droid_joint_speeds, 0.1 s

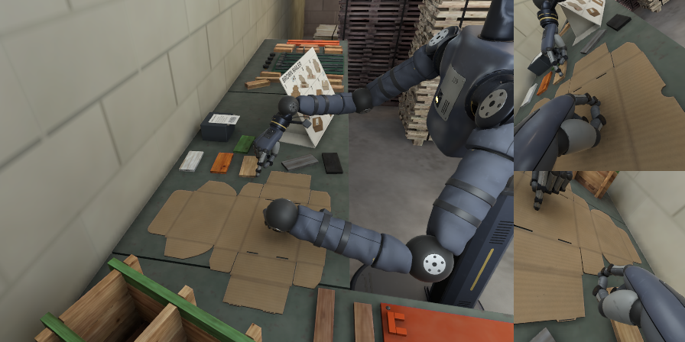R joints 41 22 -42 80 58 -60 -24, 607 -69 844, 6 8 -99, 58 81 10, 0, tips 33 78 95, 29 109 121, 6 40 64, -10 38 59, -22 37 55. L joints 25 32 -15 84 74 -87 -67, 518 235 825, 1 -7 -100, -17 98 -7, 0, tips 32 -78 94, 29 -111 121, 5 -40 64, -10 -38 59, -22 -38 54. Torso joints 711. Base. Camera 454 913 1528, 16 -80 -58, -99 -17 -4

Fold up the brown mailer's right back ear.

[-0.08, -0.03, -0.03, -0.09, -0.02, 0.12, -0.08, 1.00, 0.000, 0.000, 0.000, 0.000, 0.000, 0.000, 0.000, 0.000, 0.000, 0.000, 0.000, 0.000, 0.000, 0.000, 0.000, 0.00, 0.00, 0.00, 0.00, 0.00, 0.00, 0.00, 1.00, 0.000, 0.000, 0.000, 0.005, 0.013, -0.003, 0.000, 0.000, 0.000, 0.000, 0.000, 0.000, 0.000, 0.000, 0.000, 0.000, 0.000, 0.000, 0.00]
